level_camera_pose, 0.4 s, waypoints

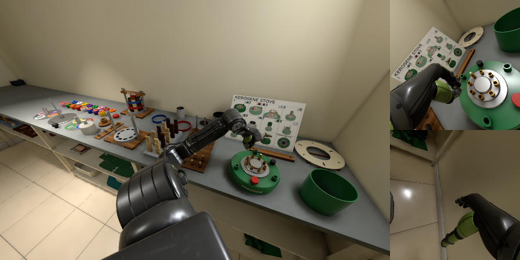R 317 927 -305, -1 97 -22, 88 12 46, 96, tips 15 -12 123, 21 106 124, 4 106 125, -13 107 122, -28 104 102. L 255 419 468, 12 99 8, -84 14 -53, 3, tips 16 -37 124, 24 -54 125, 6 -55 126, -10 -43 56, -22 -41 51. Base. Head 66 35. Camera 1438, 0 57 82, 100 0 0
R579732174499597478588512546096t500500500i500500500m500500500r500500500l500500500 L564605367512599508416514447003t500500500i500500500m500500500r500500500l500500500 B500500500 E500500

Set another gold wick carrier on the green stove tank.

L573606366501600500412501452000t499492497i499504499m500507497l501501501
